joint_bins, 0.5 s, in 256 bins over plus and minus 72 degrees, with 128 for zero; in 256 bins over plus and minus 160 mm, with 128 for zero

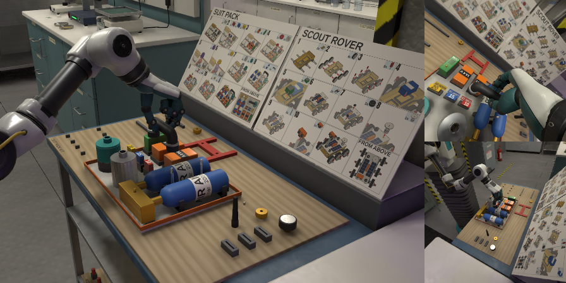R joints 19 20 102 6 -86 21, 516 -368 139, 0 -2 -100, 94 -35 1, 18, tips 15 31 124, 24 64 125, 6 64 125, -10 43 56, -22 41 51. Torso joints 445. Base. Camera -181 -1031 535, 73 54 -42, 60 -80 0

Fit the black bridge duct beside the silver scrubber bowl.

128 129 128 129 128 128 8 128 128 128 128 128 128 128 128 128 128 128 128 128 128 128 128 117 163 128
